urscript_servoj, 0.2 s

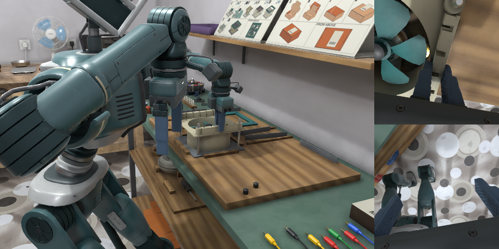R joints 113 68 -75 126 -60 113 -114, 300 -268 1099, 0 0 -100, 0 -100 0, 110. L joints 100 73 -99 127 -87 89 86, 352 288 928, 0 0 -100, 53 -85 0, 15. Torso joints 350. Base. Camera 441 -858 1333, -17 93 -33, 98 18 1
servoj([1.9741, 1.1887, -1.3133, 2.2038, -1.0421, 1.9668, -1.9973]) # right
rq_move(0) # right
servoj([1.7464, 1.2694, -1.7256, 2.2184, -1.5222, 1.5525, 1.4999]) # left
rq_move(221) # left
set_torso([0.350])
set_base([0.000, 0.000, 0.0000])

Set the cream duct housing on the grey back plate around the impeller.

servoj([1.7463, 1.2648, -1.7268, 2.2147, -1.5199, 1.5598, 1.5007]) # left
rq_move(186) # left
set_base([0.000, 0.000, -0.0002])
